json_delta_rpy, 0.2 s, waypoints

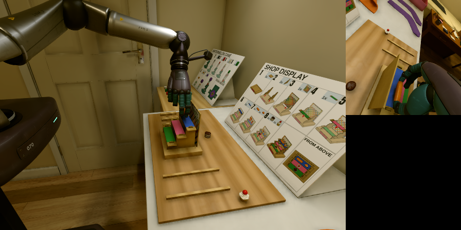R 529 177 135, 0 6 -100, -18 -98 -6, 37, tips 15 22 125, 24 77 125, 6 71 125, -10 41 63, -21 39 57. Base. Camera 388 -365 392, 17 88 -45, 98 -19 0

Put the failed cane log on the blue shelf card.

{"arm": {"position": {"x": 3.3, "y": 1.0, "z": -10.9}, "rotation": {"roll": -0.2, "pitch": -0.1, "yaw": -1.1}, "grip": 0.23, "thumb": {"thumb_x": -0.2, "thumb_y": 2.9, "thumb_z": -0.8}, "index": {"index_x": -0.4, "index_y": -3.3, "index_z": -0.4}, "middle": {"middle_x": 0.0, "middle_y": -0.1, "middle_z": 0.0}, "ring": {"ring_x": -0.2, "ring_y": 0.2, "ring_z": 0.0}, "little": {"little_x": -0.4, "little_y": -0.1, "little_z": 0.5}}, "base": {"forward": -0.1, "left": 0.0, "turn_left": 0.0}}
